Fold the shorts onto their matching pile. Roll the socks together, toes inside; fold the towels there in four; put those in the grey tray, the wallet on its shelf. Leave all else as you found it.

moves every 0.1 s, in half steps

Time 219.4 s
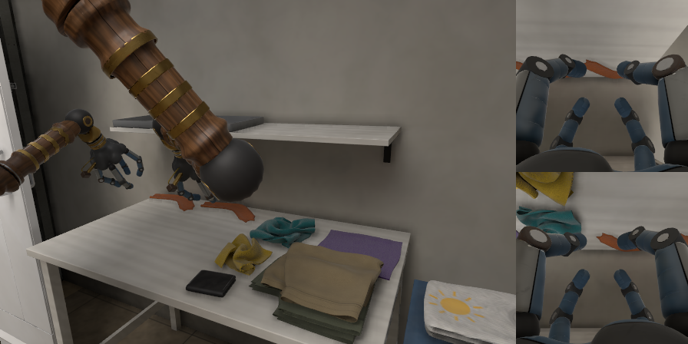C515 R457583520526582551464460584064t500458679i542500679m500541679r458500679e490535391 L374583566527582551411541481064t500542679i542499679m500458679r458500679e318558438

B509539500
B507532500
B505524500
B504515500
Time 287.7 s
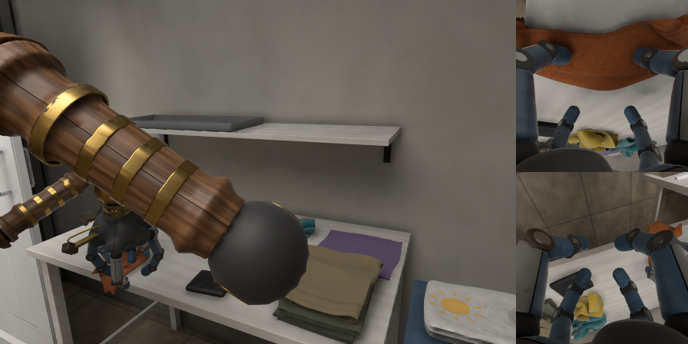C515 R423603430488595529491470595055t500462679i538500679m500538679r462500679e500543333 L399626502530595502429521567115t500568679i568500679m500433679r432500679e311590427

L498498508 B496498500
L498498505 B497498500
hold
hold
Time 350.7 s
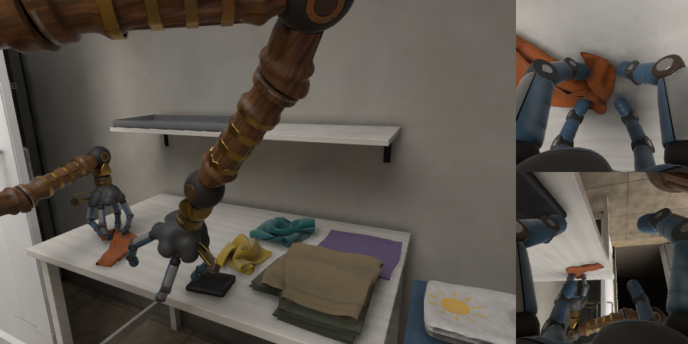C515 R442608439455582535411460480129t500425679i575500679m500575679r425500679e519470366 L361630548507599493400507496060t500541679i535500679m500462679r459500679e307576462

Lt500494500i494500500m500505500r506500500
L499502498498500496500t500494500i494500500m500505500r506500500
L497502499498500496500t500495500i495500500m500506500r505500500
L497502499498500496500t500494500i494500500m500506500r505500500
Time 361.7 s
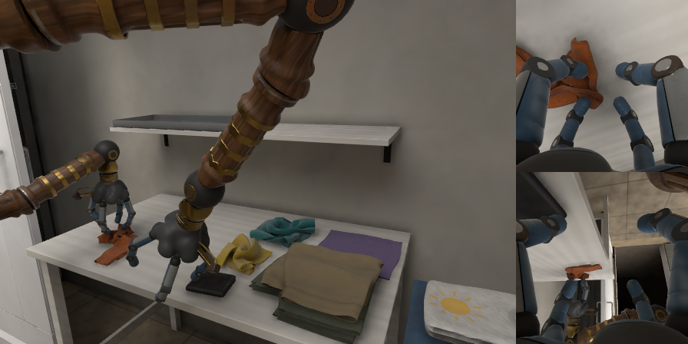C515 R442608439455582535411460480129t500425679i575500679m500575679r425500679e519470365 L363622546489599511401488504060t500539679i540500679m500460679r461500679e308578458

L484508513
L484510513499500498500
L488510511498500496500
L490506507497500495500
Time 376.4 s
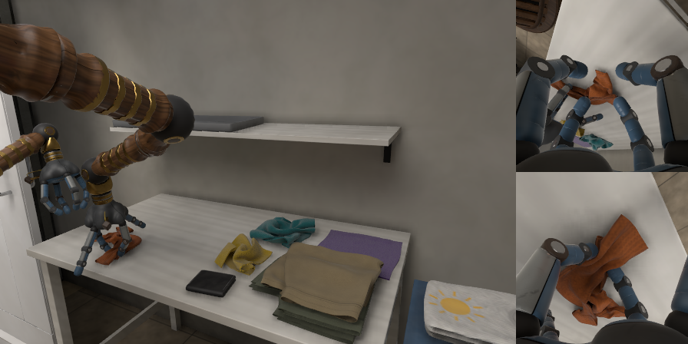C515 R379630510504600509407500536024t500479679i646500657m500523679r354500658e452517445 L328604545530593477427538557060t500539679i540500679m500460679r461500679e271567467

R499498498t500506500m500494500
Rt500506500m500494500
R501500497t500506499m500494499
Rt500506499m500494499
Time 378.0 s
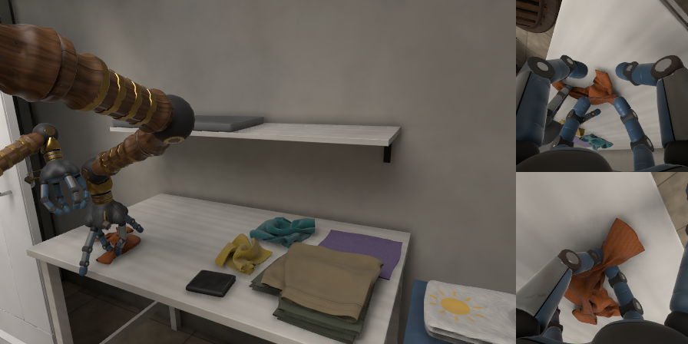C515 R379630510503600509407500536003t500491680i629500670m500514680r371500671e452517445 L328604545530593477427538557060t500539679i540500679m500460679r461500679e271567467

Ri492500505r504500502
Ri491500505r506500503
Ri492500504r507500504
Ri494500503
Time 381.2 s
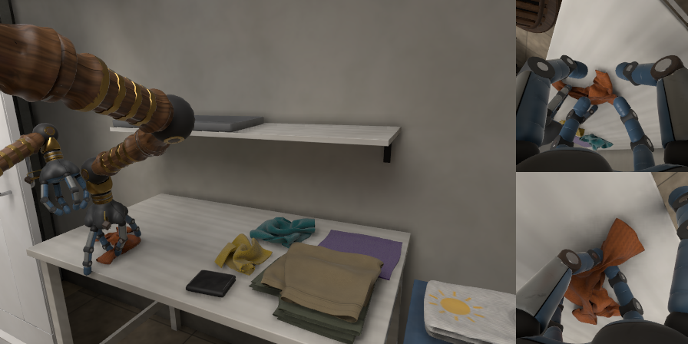C515 R379630510503600509407500536003t500491680i615500677m500514680r385500677e452517445 L328604545530593477427538557060t500539679i540500679m500460679r461500679e271567467

R502478499
R503464501
R504456503498498501500
R504452503496498502500
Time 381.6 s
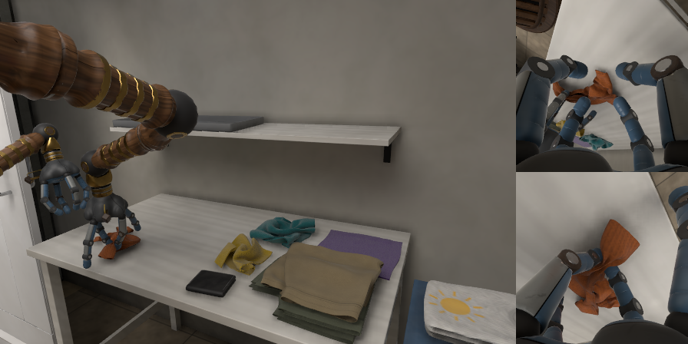C515 R379623510503600509406500535003t500491680i615500677m500514680r385500677e454514445 L328604545530593477427538557060t500539679i540500679m500460679r461500679e271567467

R503452505497498504500e507474505
R505452509498498505500
R507454512498498508500
R507454512498496510500
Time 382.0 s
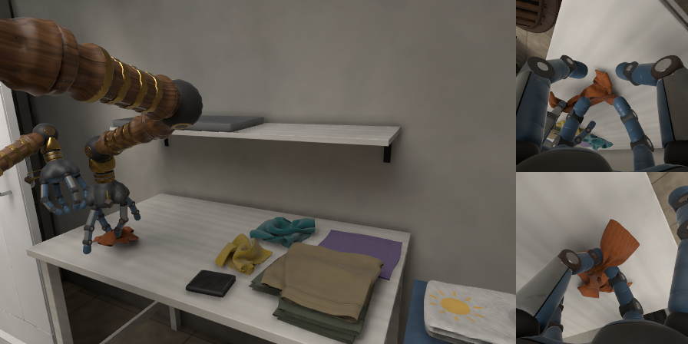C515 R380613513499600507406496534003t500491680i615500677m500514680r385500677e457509445 L328604545530593477427538557060t500539679i540500679m500460679r461500679e271567467

R508454514498496508500
R506456515498498508500
R504456516498498508500e505484502
R504456516500496509500e507484501
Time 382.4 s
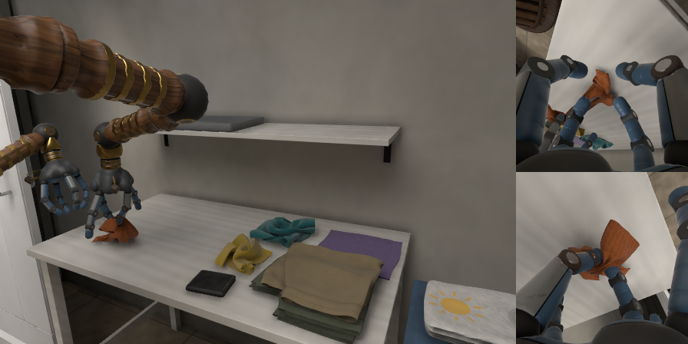C515 R381604516492600505406491532003t500491680i615500677m500514680r385500677e461506444 L328604545530593477427538557060t500539679i540500679m500460679r461500679e271568467

R504454516500496509500e504486503
R506454515498498508500
R505454513499498507500
R504454512500498504500
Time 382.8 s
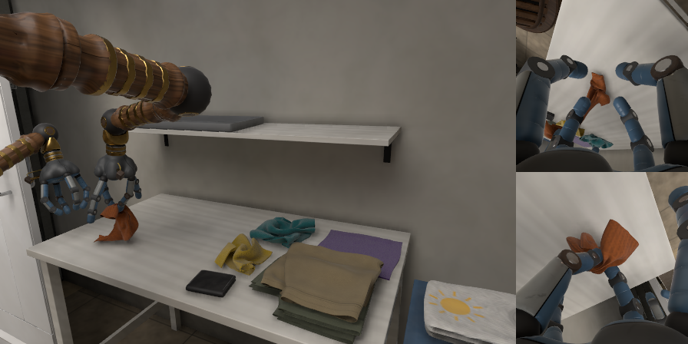C515 R381594520486599504406485530003t500491680i615500677m500514680r385500677e463502444 L328604545530593477427538557060t500539679i540500679m500460679r461500679e271567467

R504454512500500504500
R503454510498500505500e501484502
R503452510500498504500e498480505
R503452510500498504500e501482502
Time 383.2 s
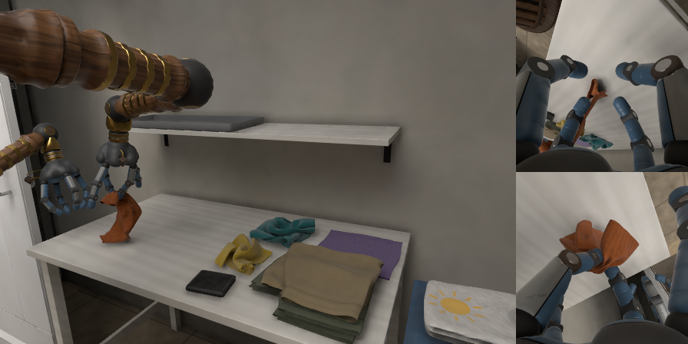C515 R382584523483598504406482529003t500491680i615500677m500514680r385500677e464498444 L328604545530593477427538557060t500539679i540500679m500460679r461500679e271567467

R503454510501498506500e501488502
R501454511501498506500e499486503
R501454511500498504500
R501452511500500504500
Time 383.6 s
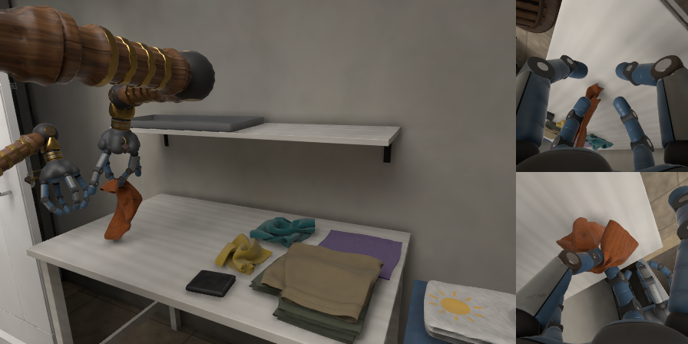C515 R382574526479598504406478528003t500491680i615500677m500514681r385500677e465494444 L328604545530593477427538557060t500539679i540500679m500460679r461500679e271568467

R502454508500500504500
R503458505500498504500
R501462506500498504500
R500472504t500518489e492486506
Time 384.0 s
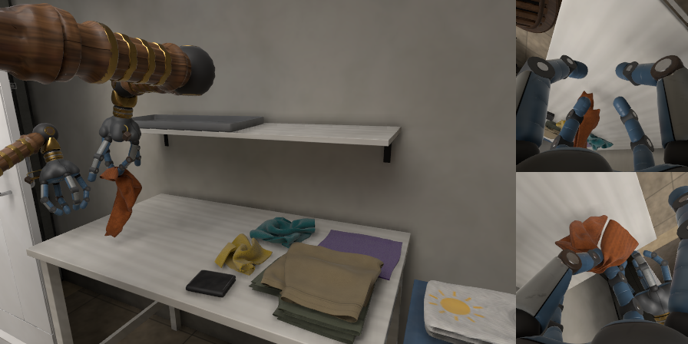C515 R382564529475597503407475527003t500491680i615500677m500514681r385500677e465491444 L328604545530593477427538557060t500539679i540500679m500460679r461500679e271568467

R501480502499500503500
hold
hold
hold
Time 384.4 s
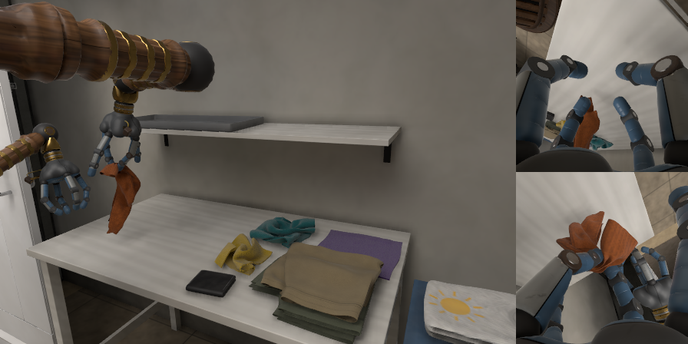C515 R382562529474597503407474527003t500491680i615500677m500514681r385500677e465490445 L328604545530593477427538557060t500539679i540500679m500460679r461500679e271568467

hold
hold
hold
R498498505502498499500
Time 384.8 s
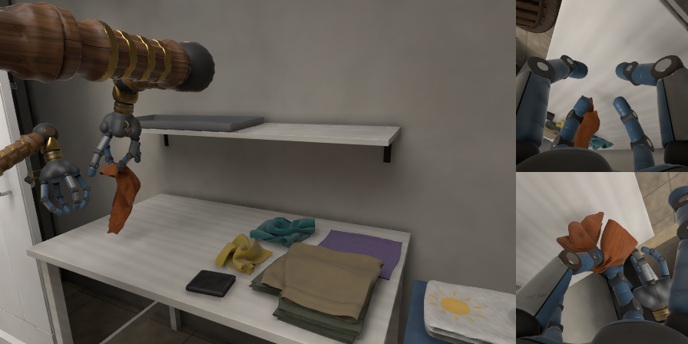C515 R382562529474597503407474527003t500491680i615500677m500514681r385500677e465490445 L328604545530593477427538557060t500539679i540500679m500460679r461500679e271568467

R497496515503494496500
R494496523502492495500
R496498531502492495500
R498500535503490494500
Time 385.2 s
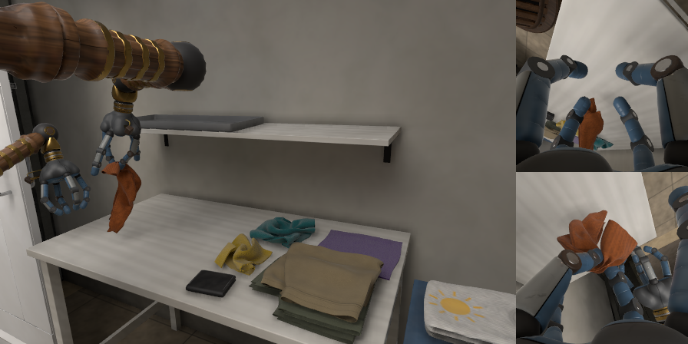C515 R381562534477597503405477522003t500491680i615500677m499514681r385500677e459489448 L328604545530593477427538557060t500539679i540500679m500460679r461500679e271568467

R503500535502488492500
R507502535504490491500
R511504533503490489500
R515508528503492489500e452492521
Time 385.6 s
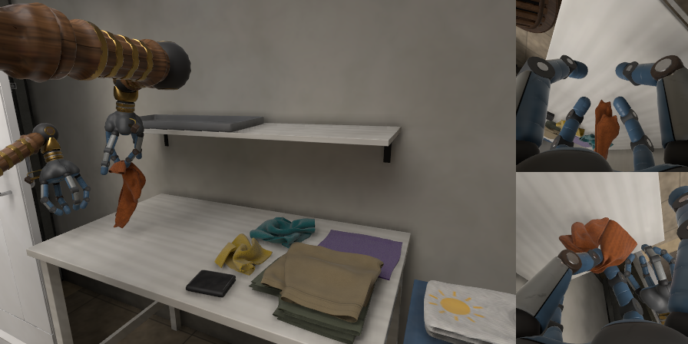C515 R383563543483599502402483513003t500491680i615500677m499514681r385500677e449488452 L328604545530593477427538557060t500539679i540500679m500460679r461500679e271568467

R514514522505494488500
R515520508505496488500
R517526489504498491500
R521524480504498495500
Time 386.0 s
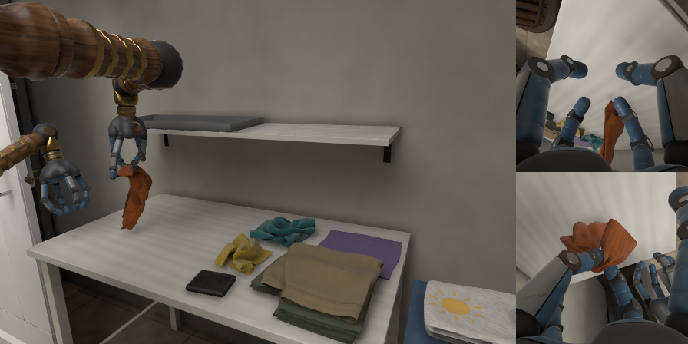C515 R385567547490599504401490509003t500491680i615500677m499514681r385500677e446488453 L328604545530593477427538557060t500539679i540500679m500460679r461500679e271568467

R524520473503498496500
R524518473
R522520473502498499500
R523522474502498499500e522506490
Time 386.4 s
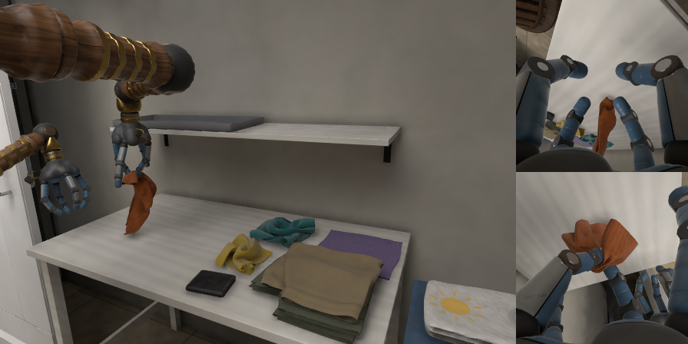C515 R391573541493600506401492508003t500491680i615500677m499514680r385500677e454490450 L328604545530593477427538557060t500539679i540500679m500460679r461500679e271568467

R520522474501498497500e519504490
R518522474
R517524473500496500500
R520522474500496500500
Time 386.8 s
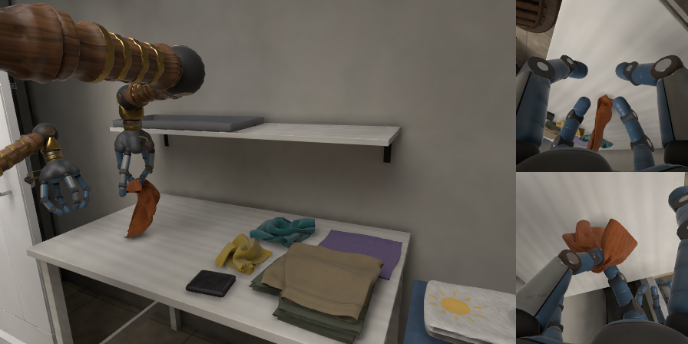C515 R395578537494600506400494507003t500491680i615500677m499514680r385500677e460492447 L328604545530593477427538556060t500539679i540500679m500460679r461500679e271568467

R519524472499498498500
R517524473499498498500
R515524474
R515524474500498500500
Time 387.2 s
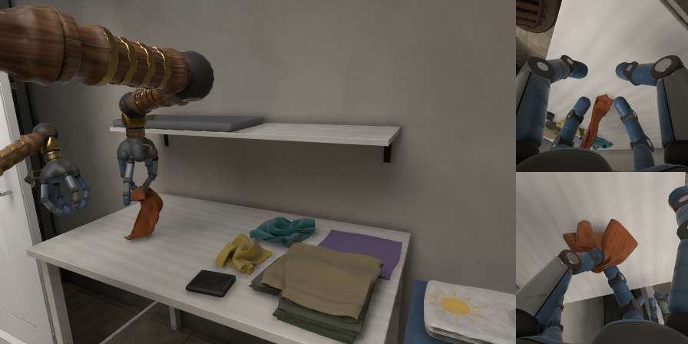C515 R399584531495600506400495504003t500491680i615500677m499514680r385500677e465495444 L328604545530593477427538557060t500539679i540500679m500460679r461500679e271568467

R514524472500496500500e513512491
R516524471e515506490
R515522474501498497500e514510488
R509512484e503514496
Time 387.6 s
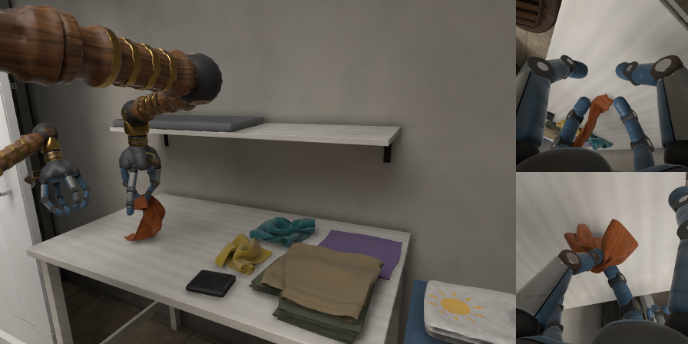C515 R402589526495600506400495503003t500491680i615500677m499514680r385500677e469497441 L328604545530593477427538557060t500539679i540500679m500460679r461500679e271567467

R502502492e499506498
Re495502503
hold
R501500497
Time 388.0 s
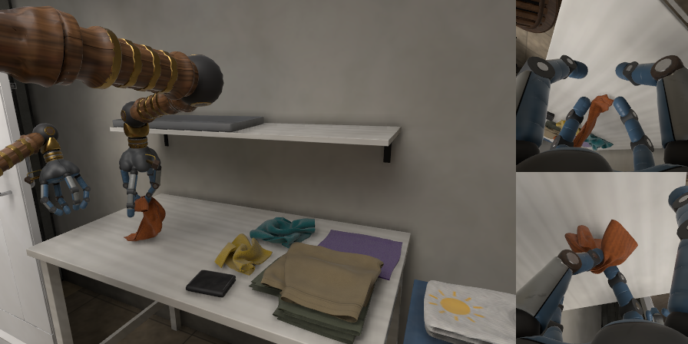C515 R403591525496600506400496502003t500491680i615500677m499514680r385500677e470497441 L328604545530593477427538556060t500539679i540500679m500460679r461500679e271568467

R507508487500498500500
R513518477
R514522472500498500500
R516522471502496499500
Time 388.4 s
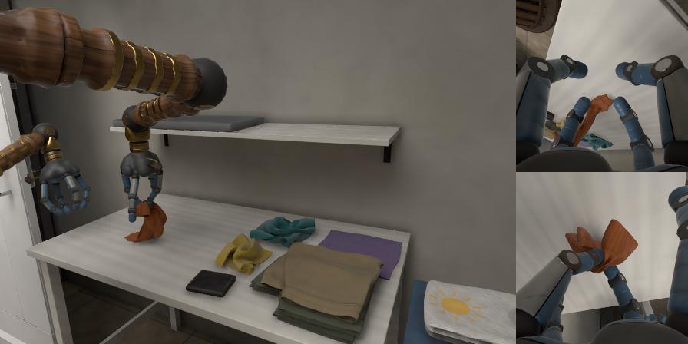C515 R405594521496600506400496501003t500491680i615500677m498514680r385500677e472499439 L328604545530593477427538557060t500539679i540500679m500460679r461500679e271568467

R517524473
R514524472500498500500e512508489
R516524471499496498500
R516522471
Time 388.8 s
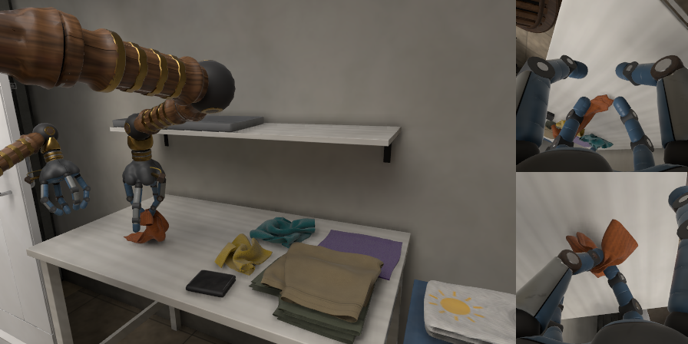C515 R408600516497600506400497498003t500491680i615500677m498514680r385500677e477501435 L328604545530593477427538557060t500539679i540500679m500460679r461500679e271567467

R515524469500496500500
R516522471502496499500
R515520474502496499500
R516522471499496498500
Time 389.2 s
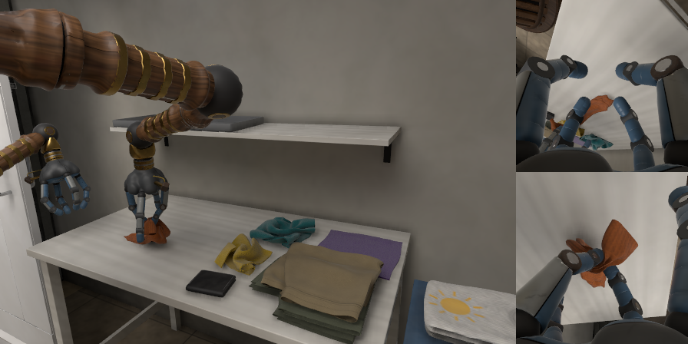C515 R411605510497600507400497495003t500491680i615500677m498514680r385500677e481503431 L328604545530593477427538557060t500539679i540500679m500460679r461500679e271567467

R515524469499496498500
R514522470500496500500
R516522471500496500500e513506486
R516522471501496497500
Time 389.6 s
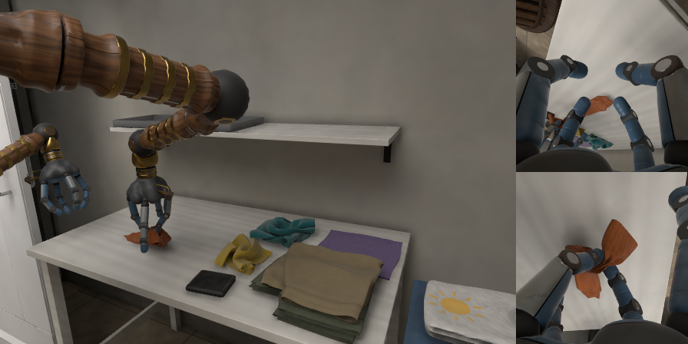C515 R415611504497600506400498492003t500491680i615500677m498514680r385500677e484505427 L328604545530593477427538556060t500539679i540500679m500460679r461500679e271568467

R516520471
R515522469500496500500
R514522470500496500500
R515522469499496498500
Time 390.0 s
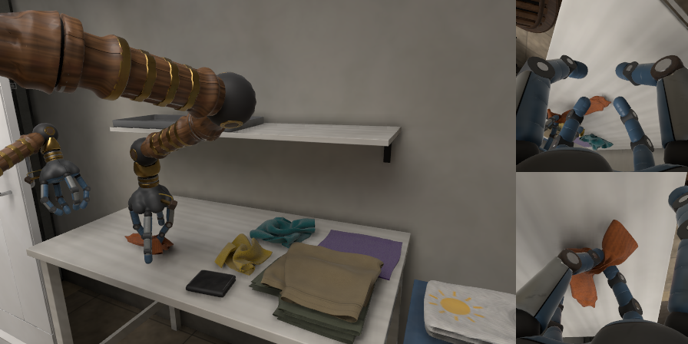C515 R418616498498600507401499489003t500491680i615500677m498514680r385500677e487507423 L328604545530593477427538557060t500539679i540500679m500460679r461500679e271568467

R515522469499496498500
R514522470500496500500
R514522470500496500500
R514520467499496498500
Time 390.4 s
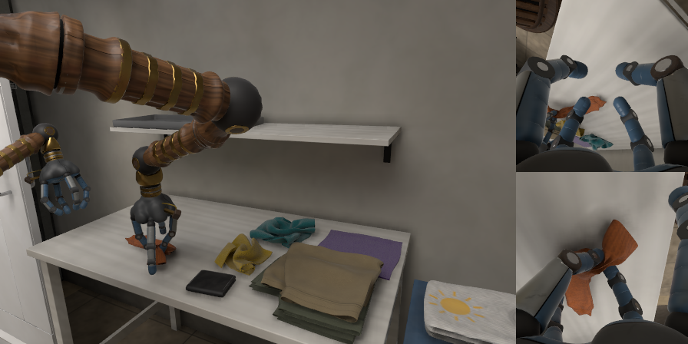C515 R421621492499600507401500486003t500491680i615500677m498514680r385500677e490510419 L328604545530593477427538557060t500539679i540500679m500460679r461500679e271568467

R512518471
R512516476497498499500e505502493
R509512479
R506508486500498500500
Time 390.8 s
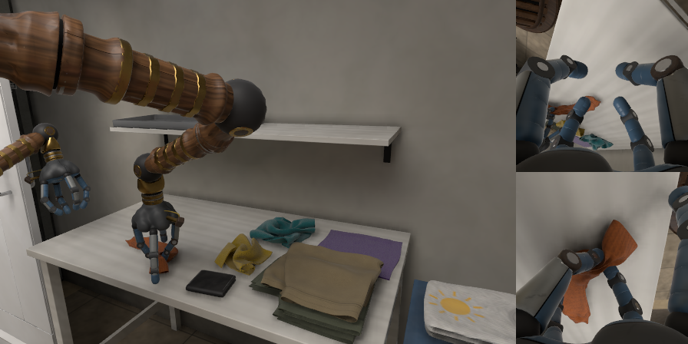C515 R424625486499600505401500484003t500491680i615500677m498514680r385500677e492511417 L328604545530593477427538557060t500539679i540500679m500460679r461500679e271567467

hold
R502500495
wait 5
Rt500513491i504500498m502478486r496500498
R501500497t500497496i515500492m502496493r485500492
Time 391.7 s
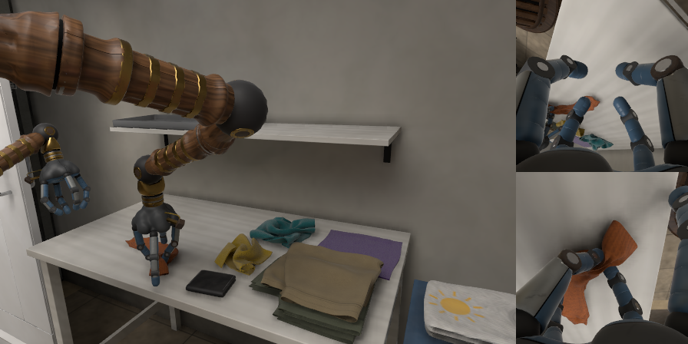C515 R424626485499600505401500484003t500491680i616500677m498514680r384500677e493511416 L328604545530593477427538557060t500539679i540500679m500460679r461500679e271568467

R501502497t500485497i526500484m502515498r474500484
Rt500479501i521500487m502522500r479500487
R501500497t500475501i514500490m502524502r486500490
R501500497t500487501i509500493m501512501r491500493
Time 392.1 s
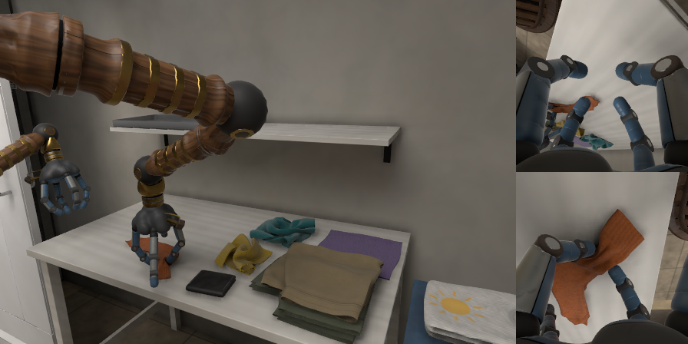C515 R424626485499600505401500484043t500469679i640500662m500532678r360500662e493511416 L328604545530593477427538557060t500539679i540500679m500460679r461500679e271568467

R501502497t500496500
Rm500499500
hold
hold
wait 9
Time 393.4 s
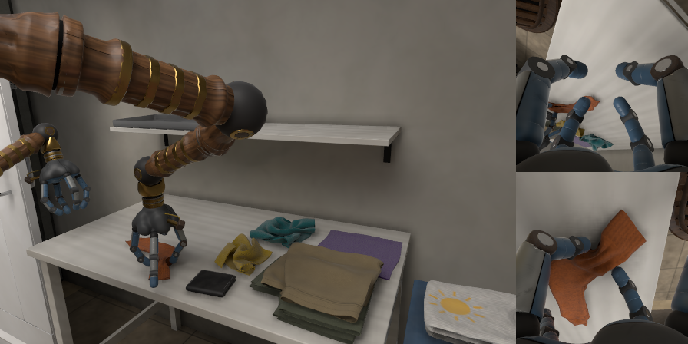C515 R424627485499600505401500484050t500465679i646500657m500535679r354500657e492512416 L328604545530593477427538557060t500539679i540500679m500460679r461500679e271568467

R501490497 L500498487502496499500t500506500i505500500m500494500r494500500
R501478497 L500498475506492499500t500512500i511500500m500489500r488500500e489514472
R501466497 L502498461510488497500t500516500i516500500m500484500r484500500e480522454
R501460497 L501498450511484494500t500517500i518500500m500482500r482500500e483530439
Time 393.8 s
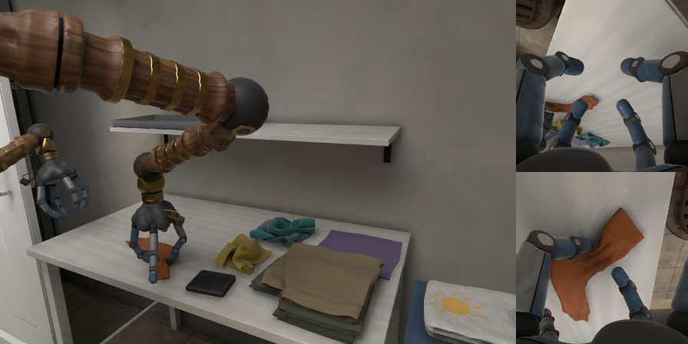C515 R424622485499600505401500484050t500465679i646500657m500535679r354500657e493509416 L328604541532593482424536554081t500551679i550500679m500450679r450500679e269571460

R501462497 L503498446511482494500t500517500i518500500m500482500r482500500e499540430
R499466498 L504500448512482496500t500517500i518500500m500482500r482500500
R498476501500504500500 L507502449509482495500t500517500i518500500m500482500r482500500
R497484506498508501500 L507500449508484494500t500512500i514500500m500486500r486500500
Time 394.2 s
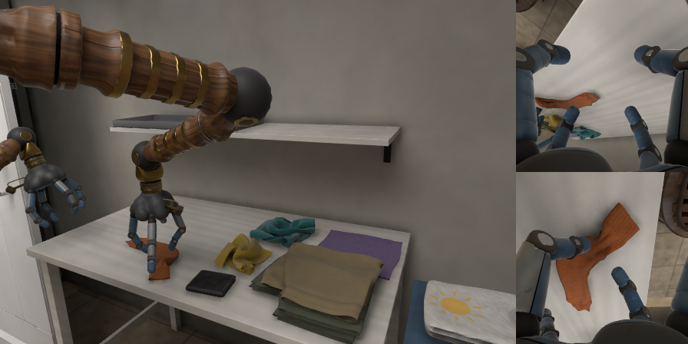C515 R424615486499600506401500485050t500465679i646500657m500535679r354500657e495505416 L329604530537593496418535545125t500573679i572500679m500428679r428500679e272581442

R491488514498510501500 L504502448508486494500t500507500
R487488518497512499500 L502502449508486494500
R484490525497512499500 L505504450506486494500
R478490532498512501500e473500530 L504504452506486494500
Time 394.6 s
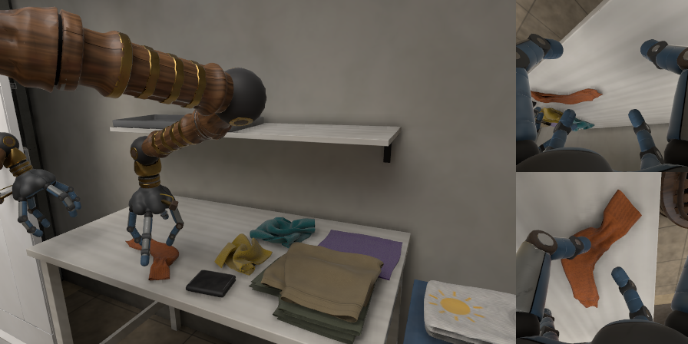C515 R421613490500600504400500494050t500465679i646500657m500535679r354500657e491506420 L330605520543590507415537538140t500580679i580500679m500420679r420500679e288590423

R479490534498512501500 L506504456506488494500
R478492535499512498500 L507504458506488494500
R476494536500512500500 L507506458504488495500e597500444
R475492538500510500500 L507508458504488495500e576496443
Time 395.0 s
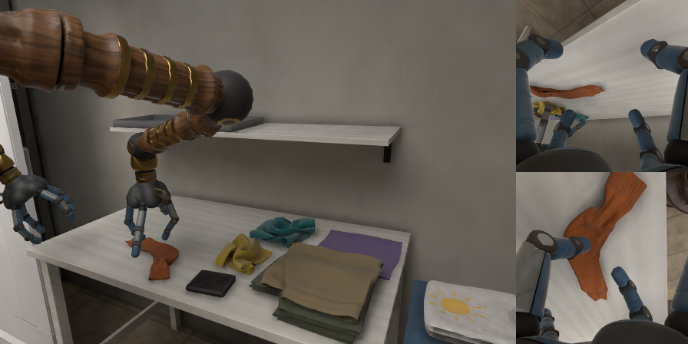C515 R416612498500600502400500503050t500465679i646500657m500535679r354500657e485506426 L331605511546587516414540531140t500580679i580500679m500420679r420500679e314591408

R475494538500510500500 L510508459505488497500e564492441
R472494537500510500500 L508506460505488497500e562488442
R472496537498510501500 L509506461506488494500
R472496537498512501500 L512508462506488494500
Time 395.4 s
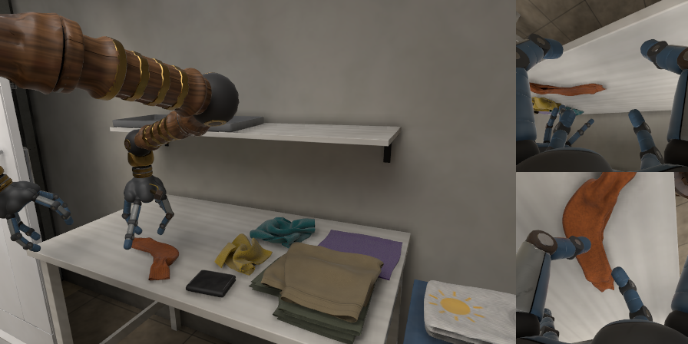C515 R411611506500600501401500510050t500465679i646500657m500535679r354500657e477507433 L333607504548584524413542526140t500580679i580500679m500420679r420500679e330588394

R471498536499514498500 L516508462506486494500
R470500534501514497500e454500533 L519508463506486494500
R469500535501514497500 L521508464504486495500
R469500535501514497500 L522510465504486495500e559460446
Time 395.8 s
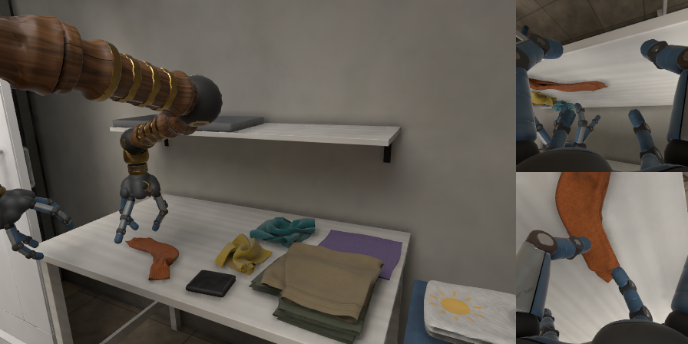C515 R405611514501600499402501521050t500465679i646500657m500535679r354500657e467508440 L337608496549581533413545519140t500580679i580500679m500420679r420500679e345581381

R468504533501514497500 L523510467504488495500e558458447
R468506533501514497500 L524510469504488495500e551458450
R468508533501514497500 L526510468504488495500e546456451
R468508533501514497500 L526510468504488495500e543452450
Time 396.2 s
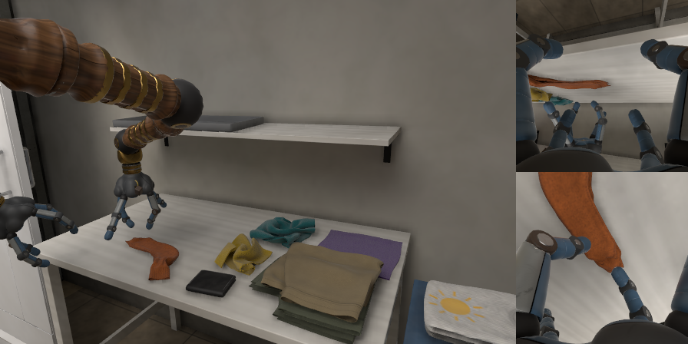C515 R398612522502600498405503531050t500465679i646500657m500535679r354500657e455509446 L342611490548577541413548512140t500580679i580500679m500420679r420500679e357571369

R470510532501514497500 L527512470504488495500e543450450
R469514530501516497500 L527512470506486494500e542446451
R470520525500520496500 L527512470506484494500e543440450
R473524521500522496500 L526512468508482494500e543434450
